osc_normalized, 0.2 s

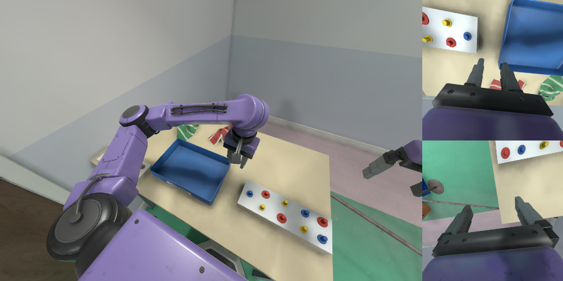R 498 -311 1037, 0 0 -100, 0 100 0, 94. L 408 88 971, 0 0 -100, 5 100 0, 38. Base. Head 28 48. Camera 119 37 1390, 59 31 -74, 47 -88 0

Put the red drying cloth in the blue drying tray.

[0.000, 0.000, 0.000, 0.000, 0.000, 0.000, -1.00, -0.002, -0.001, 0.001, 0.000, 0.000, 0.000, 0.19, 0.085, 0.001, 0.030, 0.000, 0.000]
